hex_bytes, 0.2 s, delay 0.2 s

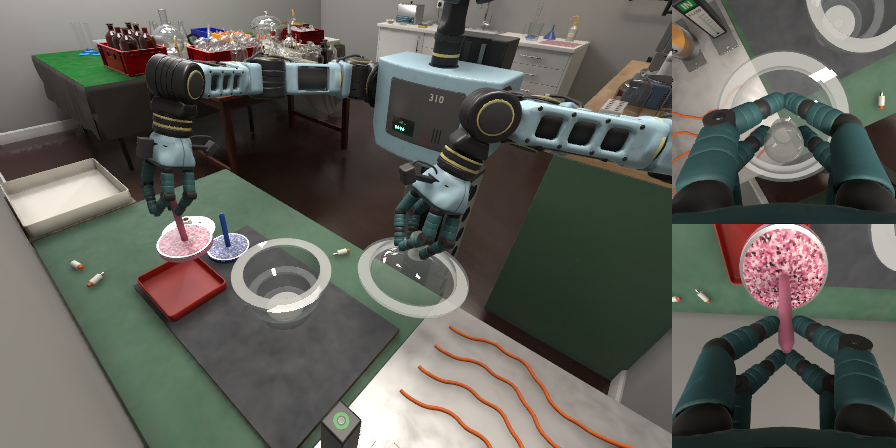R -303 352 508, -22 93 -29, 79 -1 -61, 8, tips 19 -10 130, 19 14 131, -19 7 130, -19 -5 131. L 133 352 419, -35 93 -14, -36 0 93, 0, tips 19 6 129, 19 -6 129, -19 -20 131, -19 20 131. Base. Camera 602, 2 60 80, 100 -3 0

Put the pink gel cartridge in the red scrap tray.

8A07DC9AF800800800FFF800800800800800800800800800800800800800800800800800800FFF8007F580280080D8038008247F48007E27F4800800800
